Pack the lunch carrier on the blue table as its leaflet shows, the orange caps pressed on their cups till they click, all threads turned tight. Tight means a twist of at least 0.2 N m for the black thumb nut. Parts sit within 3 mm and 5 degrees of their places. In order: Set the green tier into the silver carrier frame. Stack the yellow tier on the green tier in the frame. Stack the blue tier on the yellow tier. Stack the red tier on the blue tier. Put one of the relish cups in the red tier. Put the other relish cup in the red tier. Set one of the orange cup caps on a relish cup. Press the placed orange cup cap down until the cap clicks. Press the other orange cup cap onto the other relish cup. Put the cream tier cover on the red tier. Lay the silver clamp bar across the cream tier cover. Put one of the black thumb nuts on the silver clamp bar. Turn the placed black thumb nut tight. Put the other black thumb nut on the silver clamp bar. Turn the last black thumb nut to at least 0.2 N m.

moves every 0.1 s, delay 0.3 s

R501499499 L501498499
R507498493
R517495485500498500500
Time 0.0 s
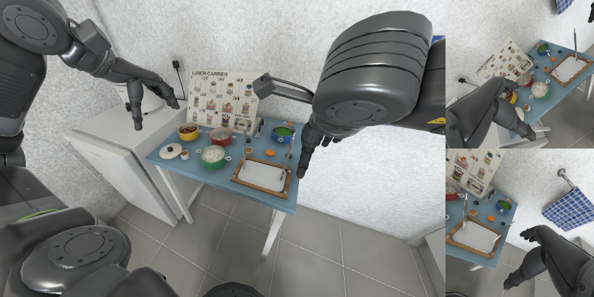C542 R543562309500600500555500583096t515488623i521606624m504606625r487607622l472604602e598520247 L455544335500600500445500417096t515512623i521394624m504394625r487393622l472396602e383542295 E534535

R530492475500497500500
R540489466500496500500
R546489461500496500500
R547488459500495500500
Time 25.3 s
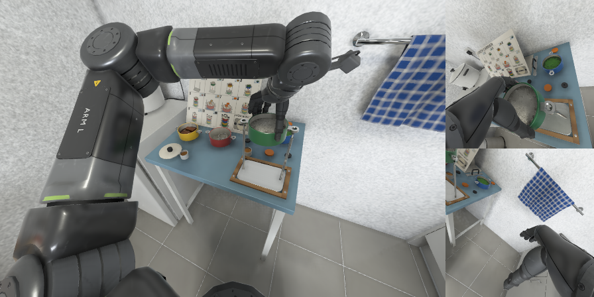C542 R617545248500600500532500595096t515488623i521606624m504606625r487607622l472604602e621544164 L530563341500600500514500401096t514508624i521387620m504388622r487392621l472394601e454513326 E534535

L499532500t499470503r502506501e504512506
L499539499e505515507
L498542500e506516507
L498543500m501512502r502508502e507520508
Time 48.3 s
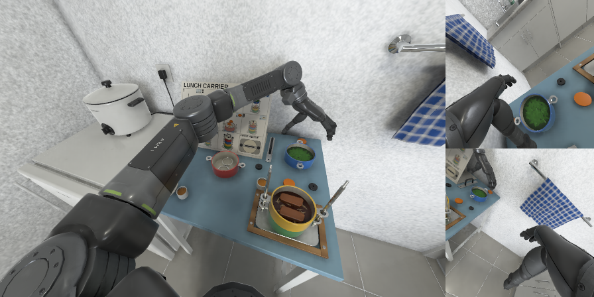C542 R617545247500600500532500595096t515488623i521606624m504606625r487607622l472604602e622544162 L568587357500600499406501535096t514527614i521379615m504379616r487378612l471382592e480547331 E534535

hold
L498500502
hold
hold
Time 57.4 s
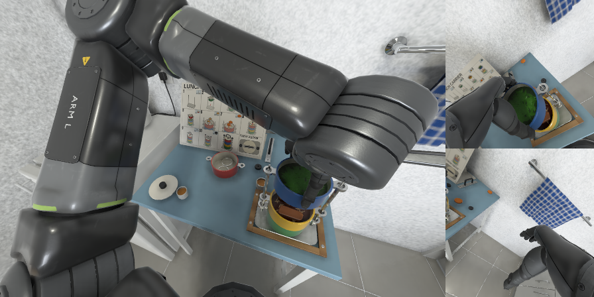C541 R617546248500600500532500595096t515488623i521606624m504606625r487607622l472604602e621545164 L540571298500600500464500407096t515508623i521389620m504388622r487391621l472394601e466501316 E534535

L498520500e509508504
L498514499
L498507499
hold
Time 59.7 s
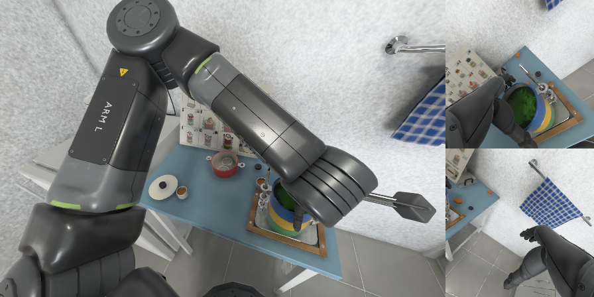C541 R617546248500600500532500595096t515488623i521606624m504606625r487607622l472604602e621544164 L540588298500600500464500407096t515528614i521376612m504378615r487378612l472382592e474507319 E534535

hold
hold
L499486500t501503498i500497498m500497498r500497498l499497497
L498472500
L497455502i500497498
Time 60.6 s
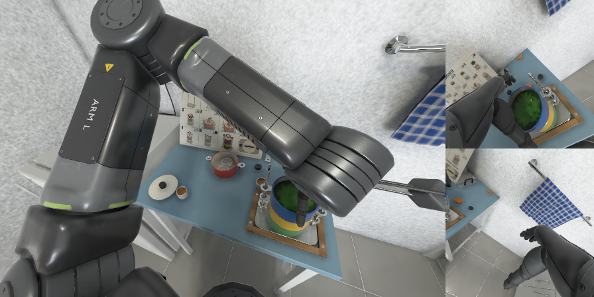C542 R617546248500600500532500595096t515488623i521606624m504606625r487607622l472604602e621544164 L540579298500600500464500407096t515530612i521377613m504376614r487376610l471380589e469504318 E534535

L463498542500499500500
L461513545e449525514
L462518543e450527511
L462520543e450530508
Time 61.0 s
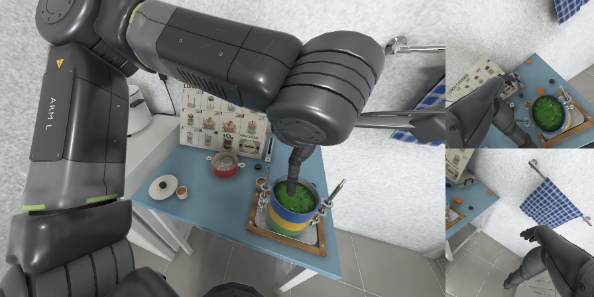C541 R617546248500600500532500595096t515488623i521606624m504606625r487607622l472604602e621545165 L532563307500600500464500407096t515531612i521376612m504376614r487375610l471380589e452502319 E534535

L462519542e452533505
L461520543e452535501
L461520543500499500500e455534497
L462522543
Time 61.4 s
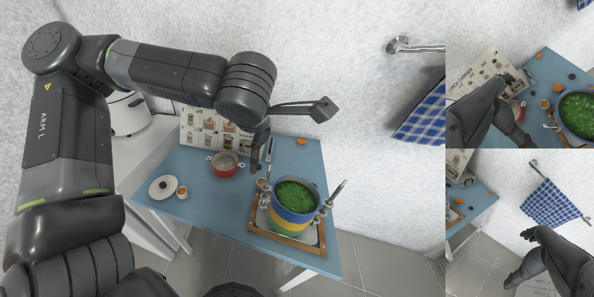C542 R617545248500600500532500595096t515488623i521606624m504606625r487607622l472604602e621544164 L519568322500600500465500406096t515531612i521376612m504376614r487375610l471380589e433512323 E534535

L464525541
L471535533
L479541523
L489540512
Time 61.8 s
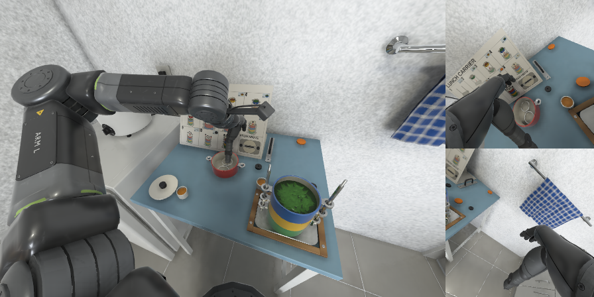C542 R617545248500600500532500595096t515488623i521606624m504606625r487607622l472604602e621545164 L503578341500600499466500406096t515531612i521376612m504376614r487375610l471380589e415526322 E534535

L495532505e498510501
L499518500
L500506499
hold
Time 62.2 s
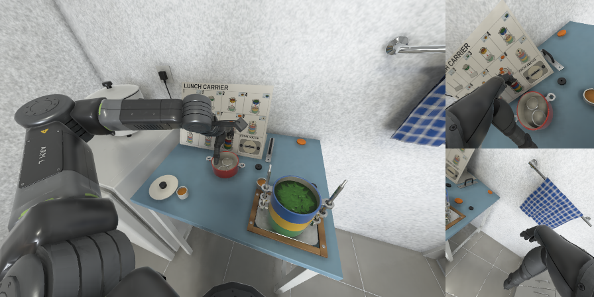C542 R617546248500600500532500595096t515488623i521606624m504606625r487607622l472604602e622545164 L494592351500600499466499406096t515531612i521376612m504376614r487375610l471380589e407538321 E534535

hold
hold
hold
L500499500
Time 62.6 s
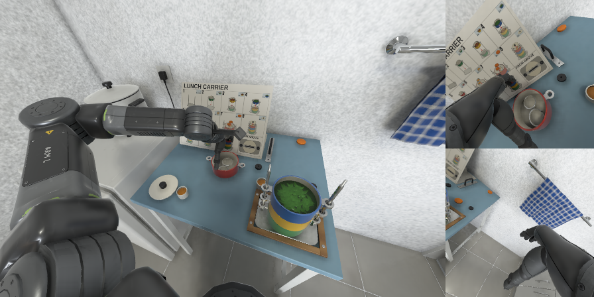C542 R617545248500600500532500595096t515488623i521606624m504606625r487607622l472604602e622545164 L494597351500600500466500406096t515531612i521376612m504376614r487375610l471380589e407538321 E534535

L501499500
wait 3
L499511500
L499522500
Re500500499 L499528499e501515504
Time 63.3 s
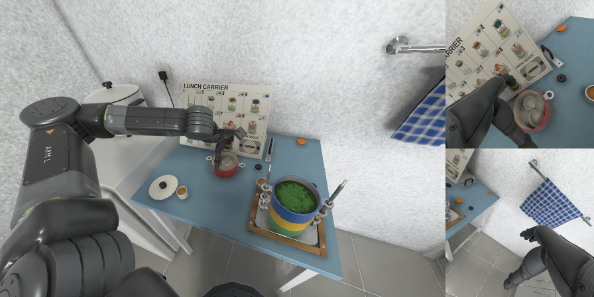C542 R617545248500600500532500595096t515488623i521606624m504606625r487607622l472604602e622545164 L494597351500600500466500406096t515531612i521376612m504376614r487375610l471380589e407538321 E534535

L499526499
L499521499
L500516500
L500509500
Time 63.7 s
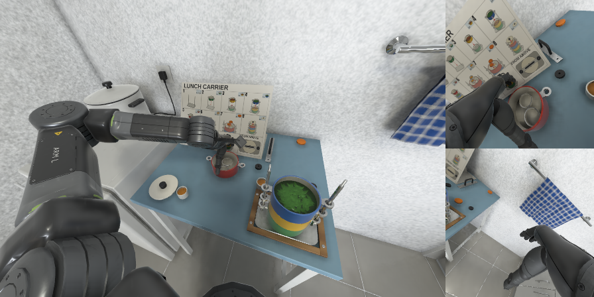C542 R617545248500600500532500595096t515488623i521606624m504606625r487607622l472604602e621544164 L494605351500600500466500406096t515531612i521376612m504376614r487375610l471380589e408541322 E534535

hold
hold
hold
Lt500495503i500505504m500505504r501506504l501504504
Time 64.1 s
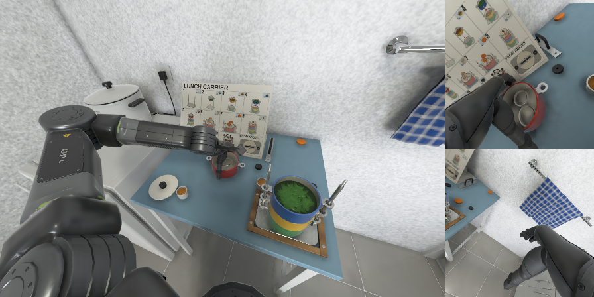C542 R617545248500600500532500595096t515488623i521606624m504606625r487607622l472604602e621544164 L494611351500600500466500406096t515531612i521376612m504376614r487375610l471380589e408544323 E534535

hold
Li500505504m500505504r500505504l501504504
Lt500498501i500505504m500506504r500505503l500504504
Li500506504m500506504r500505503l500504504
Lt500498501i500507504m500506503r500505503l500505504
Lt500496502i500502501m500506503r500504503l500505504
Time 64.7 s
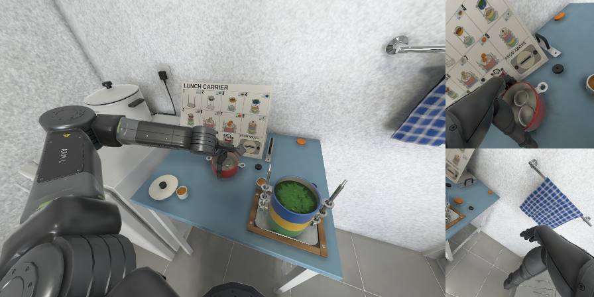C542 R617545248500600500532500595096t515488623i521606624m504606625r487607622l472604602e621544164 L494611351500600500466500406096t515526615i521381616m504381618r488381614l472383593e408544323 E534535

Lt500496503m500505503r500504503l500504503
Lt500496502m500502501r500505503l500504503
Lt500496502m500499499r500505503l500506504
Lt500496502r500505502l500506504
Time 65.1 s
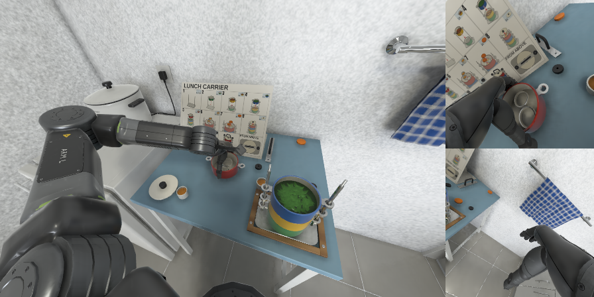C542 R617545248500600500532500595096t515488623i521606624m504606625r487607622l472604602e621544164 L494611351500600500466500406096t515523617i521387620m504388622r488387618l472389598e408544323 E534535

Lt500495503r500505501l500505503
Lr500506500
Lt500495503r500499500l500503502
Lt500494501i500504501m500502500l500497498
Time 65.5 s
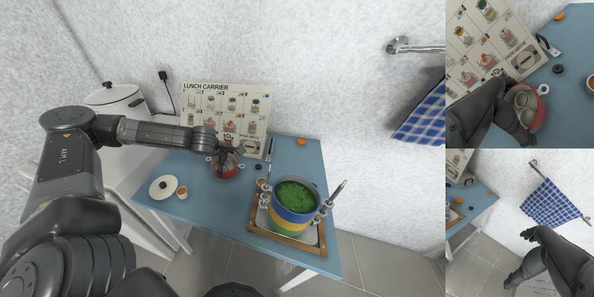C542 R617545248500600500532500595096t515488623i521606624m504606625r487607622l472604602e621544164 L494611351500600500466500406096t515518620i521386619m504388622r488392621l472396602e408544323 E534535

Lt500480504i499510504m500505501
Lt500468504i499516505m500509502r500504501
Lt500468503i499516505m500511502r500506502
Li499517504r500508502
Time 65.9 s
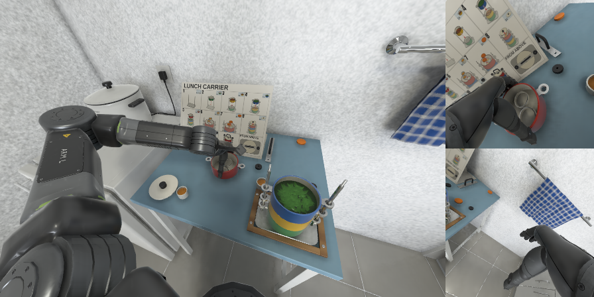C542 R617545248500600500532500595096t515488623i521606624m504606625r487607622l472604602e621544164 L494611351500600500466500406096t515515622i521387620m504388622r487392621l472399604e408544323 E534535

Lm501512502r501508502
hold
Lm501511502
hold
L499497500
L500487500
L500474500t498470502i500516505
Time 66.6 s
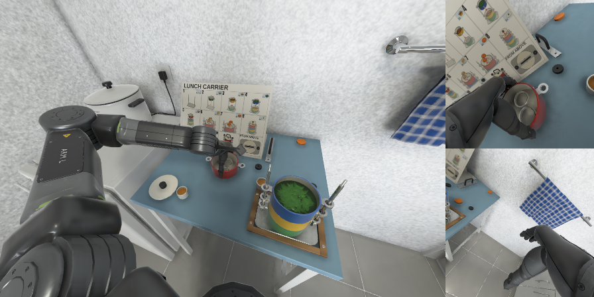C542 R617545248500600500532500595096t515488623i521606624m504606625r487607622l472604602e621544164 L494611351500600500466500406096t516510623i521390621m503389622r487393621l472398604e408544323 E534535

L500459499
L500448499e496485494
L501442498t496471502i499518505e497480494
L503441496
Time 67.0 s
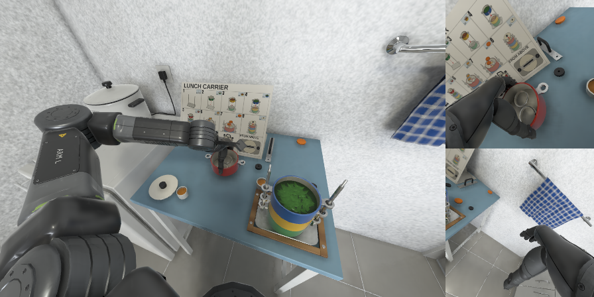C542 R617545248500600500532500595096t515488623i521606624m504606625r487607622l472604602e621544164 L494605351500600500466500406096t517509623i521389621m503388622r487392621l472398603e408543323 E534535

L508443490
L513446484
L519451477
L524457471e525466502
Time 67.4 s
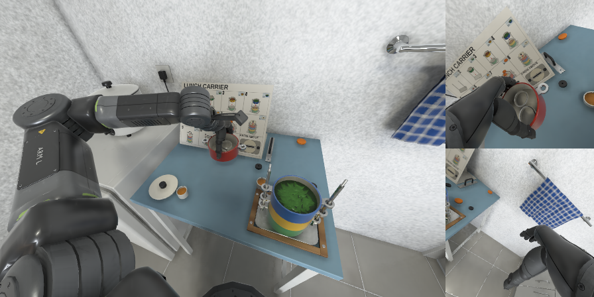C542 R617545248500600500532500595096t515488623i521606624m504606625r487607622l472604602e622544164 L495583350500600500466500406096t516509623i521389621m503388622r487392621l472398603e407536321 E534535

L529464466
L532469463
L533474460
L534476460e540466496
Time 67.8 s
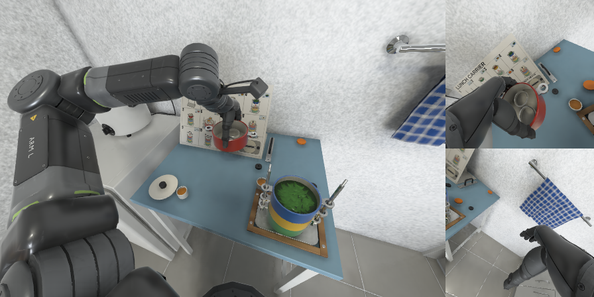C542 R617545248500600500532500595096t515488623i521606624m504606625r487607622l472604602e622544164 L503565341500600500466500406096t516509623i521389621m503388622r487392621l472398603e414526321 E534535

L534476460e539465492
L534476460t496472502m502513502r501509502
L534476459
L534477459
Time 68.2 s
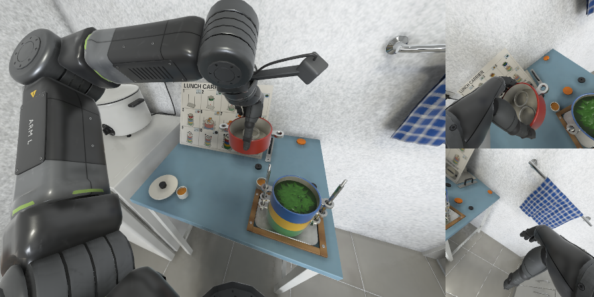C542 R617545248500600500532500595096t515488623i521606624m504606625r487607622l472604602e621544164 L516556326500600500466500406096t516509623i521389621m503388622r487392621l472397603e428513321 E534535

L534481458500501499500
L533489460e542478480
L526510468
L518528478
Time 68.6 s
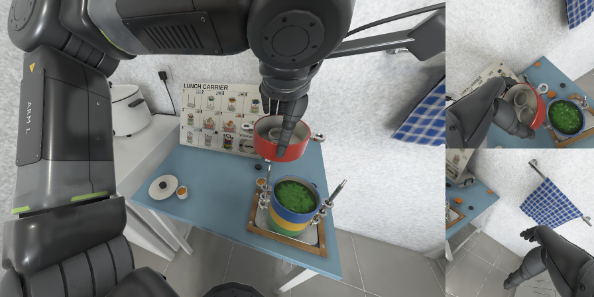C542 R617546248500600500532500595096t515488623i521606624m504606625r487607622l472604602e621544164 L530547310500600500466500406096t515509623i522389621m504388622r487392621l472397603e445501317 E534535

L508536489
L502529497
L498516500
hold
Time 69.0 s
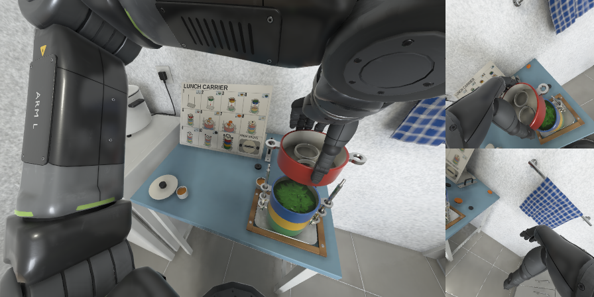C541 R617546248500600500532500595096t515488623i521606624m504606625r487607622l472604602e621544165 L540552299500600500465500406096t515509623i522389621m504388622r488392621l472397603e459496312 E534535

L499500499500500500500
hold
hold
hold
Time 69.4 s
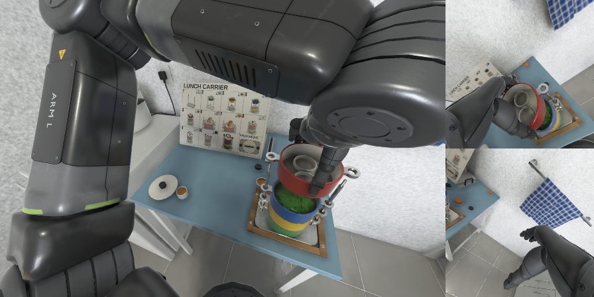C542 R617545248500600500532500595096t515488623i521606624m504606625r487607622l472604602e621544164 L540559298500600500465500406096t515509623i522389621m504388622r488392621l472397603e463498313 E534535

L498498500
hold
Lt498472502i499517505m501513502r501510503
L497498500
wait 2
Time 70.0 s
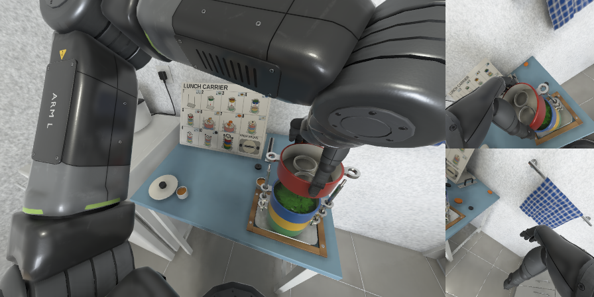C542 R617545248500600500532500595096t515488623i521606624m504606625r487607622l472604602e621544164 L540559298500600500465500406096t515509623i522389621m504388622r488392621l472397603e463498314 E534535

hold
L499504500
L499510500500499500500
L498517500
L498519500t499473502m500513502
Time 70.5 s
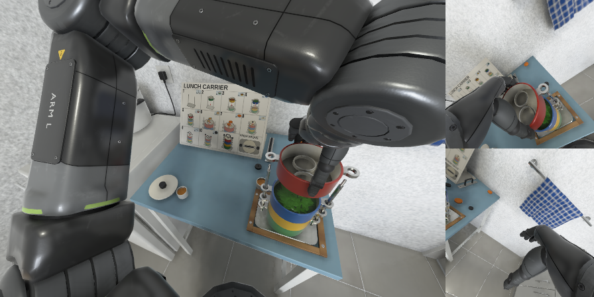C542 R617545248500600500532500595096t515488623i521606624m504606625r487607622l472604602e621544164 L540559298500600500465500406096t515509623i522389621m504388622r488391621l472396603e462498314 E534535

L499521499e508504502
L499521499e508503501
L499521500
L498520500
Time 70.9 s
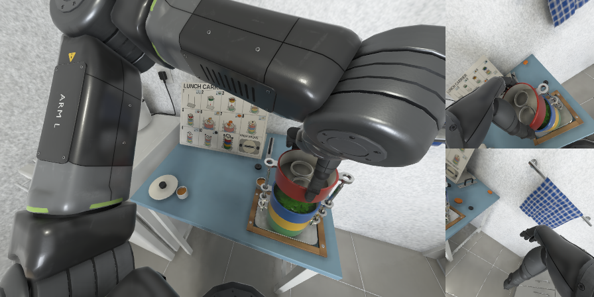C542 R617546248500600500532500595096t515488623i521606624m504606625r487607622l472604602e621544164 L540564298500600500466500406096t515509623i522389621m504388622r488391621l472396603e464499315 E534535

L498517500
L499513500
L499507500
hold
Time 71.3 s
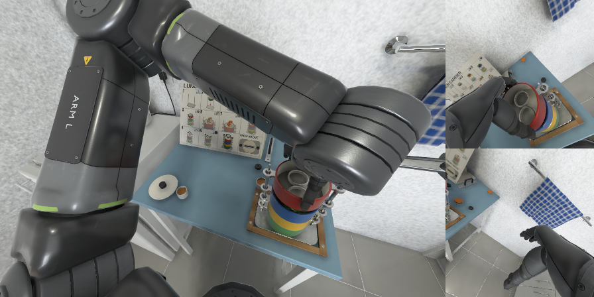C542 R617545248500600500532500595096t515488623i521606624m504606625r487607622l472604602e621544164 L540573298500600500466500406096t516509623i521389621m504388622r487392621l472396603e467501316 E534535

hold
hold
L498500499t499486502i499509503m501506501r501505501l500499500
Lt499500500i500500501m500500501r500500501
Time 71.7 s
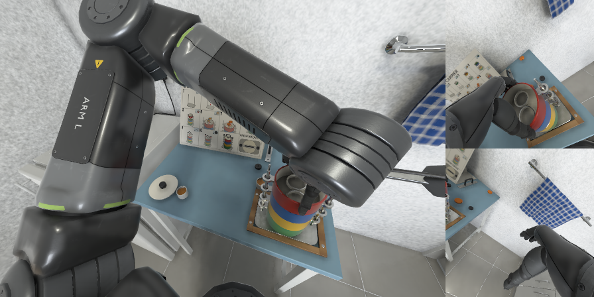C542 R617545248500600500532500595096t515488623i521606624m504606625r487607622l472604602e621544164 L540577298500600500466500406096t516509623i521389621m504388622r487392621l472396603e469503317 E534535

Lt500501500i500499499m500499499r500499500
Lt500502500i500500499m500499499r500499499l500499499
Lt500501500i500500499m500498498r500498498l500498499
Lt500501500i500498498m500497498r500497498l500497498
Lt500508496i500491493m500492494r500493495l500492494
Lt500516491i500486489m500490492l501491493
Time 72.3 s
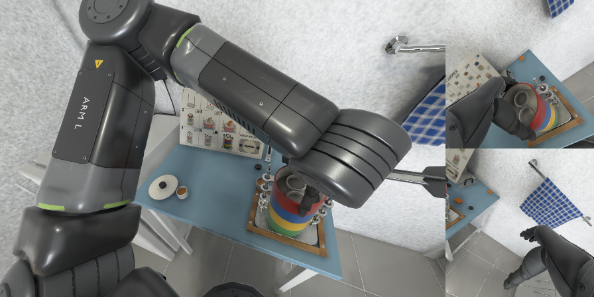C542 R617545248500600500532500595096t515488623i521606624m504606625r487607622l472604602e621544164 L540577298500600500466500406096t515512623i522386620m504387622r487390621l472396602e469503317 E534535

Lt501515490i500489492m500491493r500493495l500491493
Lt498508495i499496498m500497498r500494496
Lt499500498i499502502m500501501l499496496
Lt499498501i500504504m501504503
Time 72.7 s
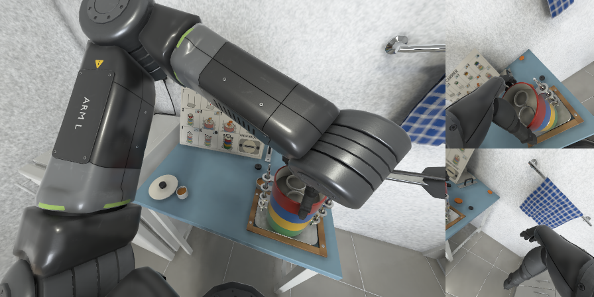C542 R617545248500600500532500595096t515488623i521606624m504606625r487607622l472604602e621544164 L540577298500600500466500406096t516521619i522378613m503379616r487384616l473390598e469503317 E534535

Li500505503
Lt500501500i500504503
Lt500500499
hold
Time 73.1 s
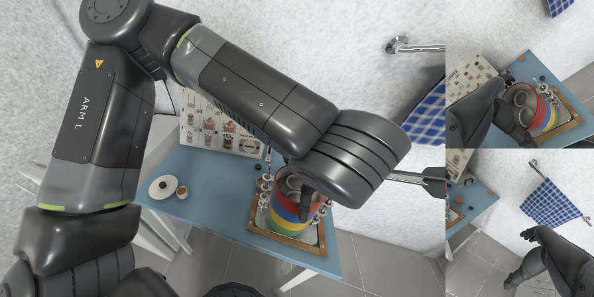C542 R617545248500600500532500595096t515488623i521606624m504606625r487607622l472604602e621544164 L540577298500600500466500406096t515528614i521375612m504377614r487378613l472385594e469503317 E534535

hold
Lt500503499
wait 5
L499499501
L500500501
hold
hold
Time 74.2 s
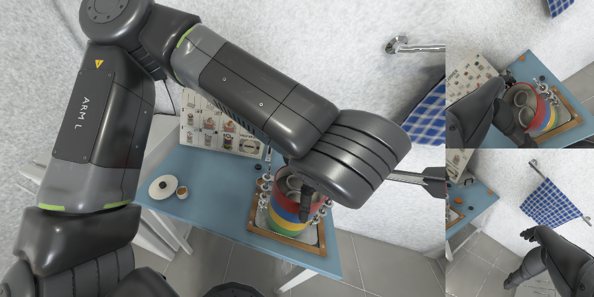C542 R617545248500600500532500595096t515488623i521606624m504606625r487607622l472604602e621544164 L540577298500600500466500406096t515527614i521379615m504379616r487378612l472385594e469503317 E534535

hold
L498488499
L498478499
L498472500
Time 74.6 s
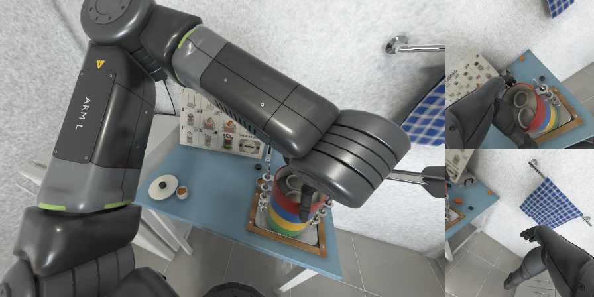C542 R617545248500600500532500595096t515488623i521606624m504606625r487607622l472604602e621544164 L540577298500600500466500406096t515527614i521379615m504379616r487378612l472385594e469503317 E534535

L498476500
L499484500
hold
hold
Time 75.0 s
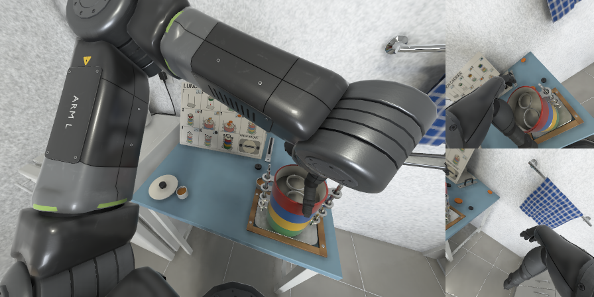C542 R617545248500600500532500595096t515488623i521606624m504606625r487607622l472604602e621544164 L540570298500600500466500406096t515527614i521379615m504379616r487378612l472385594e466501316 E534535

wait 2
Lt500498501i499502502m499507502r500502500
Lt500494504i497507505m499537502r500520504l499503502
Lt500489507i496512508m501566482r501563494l502534512
Lt499488507i496513507m502564462r502574469l506568496
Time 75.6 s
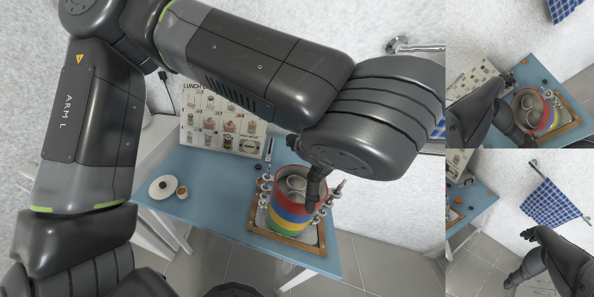C542 R617545248500600500532500595096t515488623i521606624m504606625r487607622l472604602e621544164 L540567298500600500466500406096t515527614i521379615m504379616r487378612l472385594e465500315 E534535

Lt502491505i497509504m502538460r502554452l507568464
Lt500495502m501513476r501521461l504539456
Lm501503491r501504482l502508470
Lt499499500m500501497l501500493
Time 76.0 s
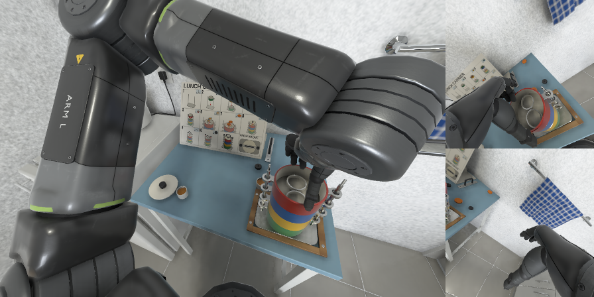C542 R617545248500600500532500595096t515488623i521606624m504606625r487607622l472604602e621544164 L540567298500600500466500406086t515518621i517390622m505444600r488439606l475423606e465500315 E534535

Lm500500498r501500498l501500498
Ll500500498
L498495501500501500500t500490502i500511502l500499497
L498483502500503501500t500485502i500516502e492494497
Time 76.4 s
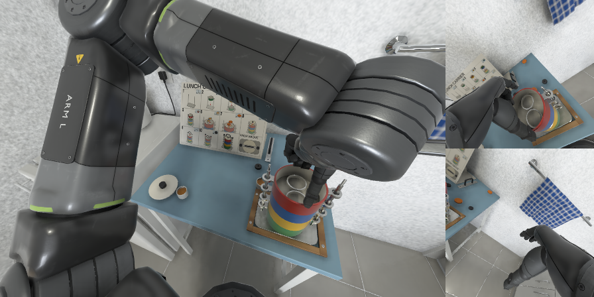C542 R617545248500600500532500595096t515488623i521606624m504606625r487607622l472604602e621544164 L540567298500600500466500406072t515512623i515394623m506457575r490460567l479462563e465500315 E534535

L497475505500508501500t500484501i500516501e484495499
L494476510501516502500t500488500i500512500
L491484517502525504500t500490500i500505500
L489490523503533505500i500506500
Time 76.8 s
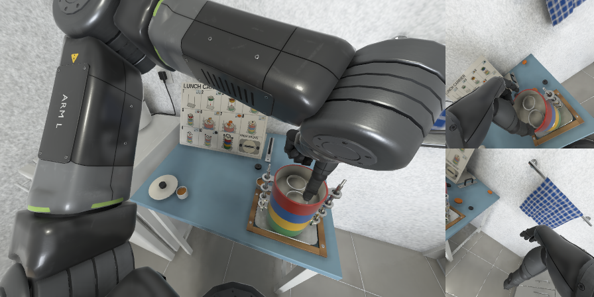C542 R617546248500600500532500595096t515488623i521606624m504606625r487607622l472604602e621544164 L540565299499600500464500407059t515504624i515404625m506456574r490460566l479461560e464499315 E534535

L488495526503538506500t500494500i500505500
L487498527504540505500t500501500i500501500e461531519
L487500527505541505500t500498500i500503500e462530515
L486501526506541504500t500490499i500511499m500500498r500499498l500500498
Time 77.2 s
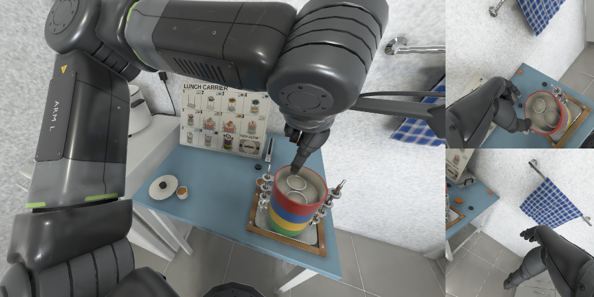C541 R617546249500600500532500595096t515488623i521606624m504606625r487607622l472604602e621544164 L537558306494600504433499425038t515489625i515417625m506456574r490460566l479461560e453503320 E534535

L486503526506541503500t500501500i500501500m500500501r499500500l501500500
L486508526507541502500t500502500i500497500m500500501l500500501
L486517526507541502500m500500501r500500501l500500501
L486530524507538501500
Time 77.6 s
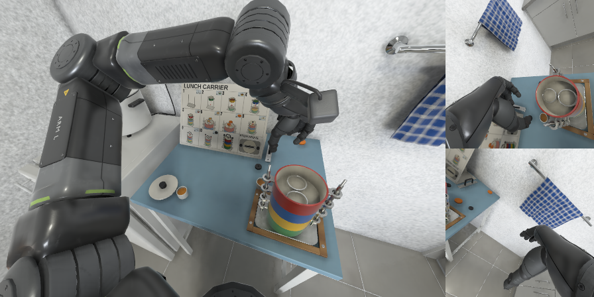C542 R617546248500600500532500595096t515488623i521606624m504606625r487607622l472604602e621544164 L532558316492599514404497471028t515483624i515425625m506456573r490460565l479461559e438515326 E534535

L488543520505531500500e483533505
L492555512503519500500
L497559504
L499560500501502500500
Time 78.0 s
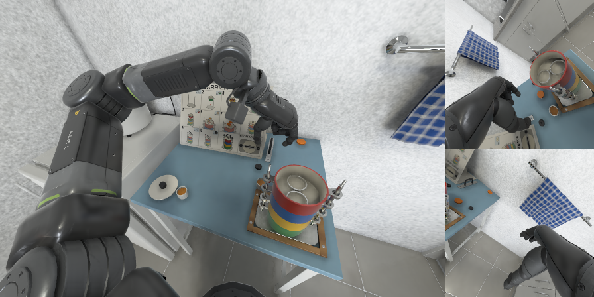C542 R617545248500600500532500595096t515488623i521606624m504606625r487607622l472604602e621544164 L528564325499597524401495517035t515488625i515419625m506456574r490460566l479461560e429530330 E534535

L499555500
L498545499e498516502
L499531499500500499500e499509501
L499515499
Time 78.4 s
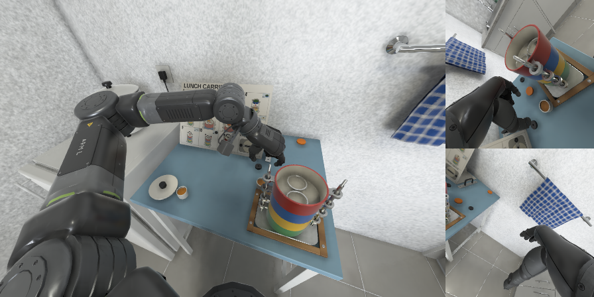C542 R617545248500600500532500595096t515488623i521606624m504606625r487607622l472604602e621544164 L526589329503596526406494533035t515488625i515419625m506456574r490460566l479461560e426540331 E534535

hold
hold
hold
L499510500
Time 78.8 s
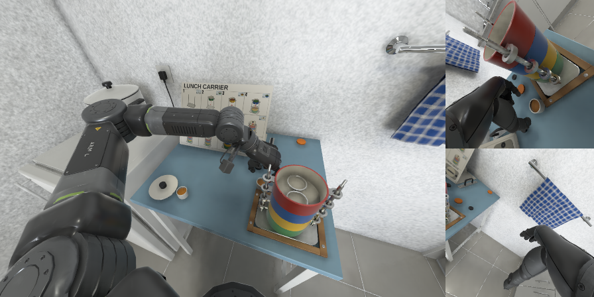C542 R617545248500600500532500595096t515488623i521606624m504606625r487607622l472604602e621544164 L526600329504596526406495533035t515488625i515419625m506456574r490460566l479461560e425545332 E534535

L500520500
L499528499
L499525499
L499521499
L499515500
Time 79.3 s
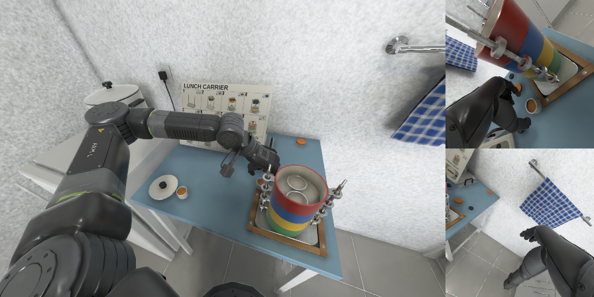C542 R617546248500600500532500595096t515488623i521606624m504606625r487607622l472604602e621544164 L526605329504596526406495533035t515488625i515419625m506456574r490460566l479461560e426547332 E534535

L500508500
hold
hold
hold
